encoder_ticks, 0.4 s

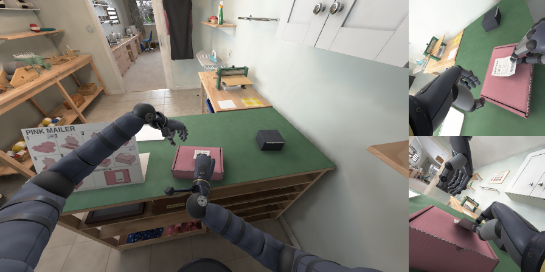R joints 14 8 -57 111 -61 -76 70, 518 -14 114, 74 -10 -67, 65 -15 74, 0, tips 16 46 122, 17 55 124, 7 45 63, -10 43 56, -22 42 51. L joints 63 33 -56 93 65 -71 -4, 600 93 160, 6 4 -100, -62 79 0, 33, tips 15 -23 124, 21 -71 125, 4 -71 125, -12 -72 121, -27 -74 109. Torso joints 737. Base. Head -3 42. Camera 134 -4 605, 74 -4 -67, -5 -100 0
2213,2138,1396,3309,1351,1187,2839,0,16,46,122,17,55,124,7,45,63,-10,43,56,-22,42,51,2762,2420,1413,3103,2791,1239,2003,33,15,-23,124,21,-71,125,4,-71,125,-12,-72,121,-27,-74,109,737,0,0,2048,2014,2525

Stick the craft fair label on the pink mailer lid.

2200,2133,1405,3307,1386,1179,2820,0,19,71,108,24,21,102,7,45,63,-10,42,56,-21,42,51,2761,2420,1413,3104,2791,1240,2003,33,15,-22,124,21,-71,125,4,-71,125,-12,-72,121,-27,-74,109,737,0,0,2048,2013,2525
